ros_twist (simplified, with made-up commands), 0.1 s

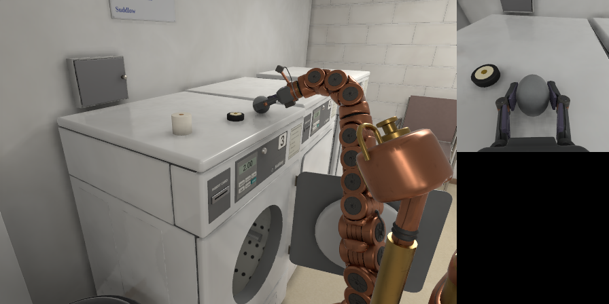R 582 11 1124, 74 52 -44, 58 -82 1, 53. Camera -223 728 1364, 76 -54 -37, -58 -82 0

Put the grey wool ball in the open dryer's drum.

twist: {linear: {x: -0.162, y: -0.052, z: 0.100}, angular: {x: -0.23, y: -0.36, z: 0.16}}
gripper: {position: 0.039}
